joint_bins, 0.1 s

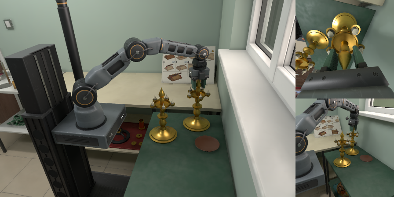R joints -28 50 56 0 74 96, 587 279 258, 0 0 -100, 93 37 0, 43. Torso joints 486. Base. Camera 579 -804 757, -22 85 -47, 97 22 -6

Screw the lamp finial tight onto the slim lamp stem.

128 128 128 128 128 82 116 128 128 128 128
